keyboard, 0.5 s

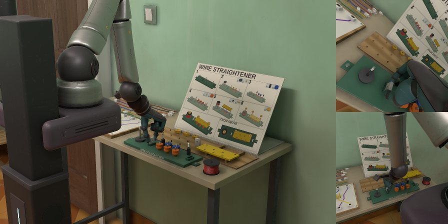R -59 598 1581, 0 100 0, 71 1 71, 9, tips 15 30 124, 15 62 126, 6 45 63, -10 42 56, -22 41 51. Base. Camera 632, 0 30 95, 100 0 0

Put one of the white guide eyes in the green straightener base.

> z6 thumb -1 -15 3 index -2 17 4
